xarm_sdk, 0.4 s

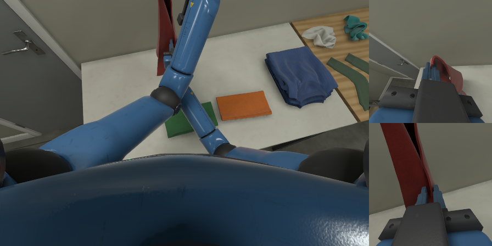R 663 41 1116, 100 7 -7, 7 -100 0, 18. L 682 70 1335, 69 61 -39, 29 -73 -62, 3. Base. Head 0 69. Camera 86 0 1653, 36 0 -93, 0 -100 0
right.set_servo_cartesian([663.2, 41.3, 1116.5, 178.7, -85.9, 5.2])
right.set_gripper_position(158)
left.set_servo_cartesian([681.8, 69.7, 1334.6, -122.5, -43.2, -25.2])
left.set_gripper_position(28)
base.move(0.0, 0.0, 0.0)
head.move(-0.1, 68.8)

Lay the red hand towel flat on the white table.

right.set_servo_cartesian([669.1, 40.4, 1115.9, 178.6, -85.9, 5.3])
right.set_gripper_position(77)
left.set_servo_cartesian([681.6, 69.7, 1334.8, -122.4, -43.2, -25.1])
left.set_gripper_position(26)
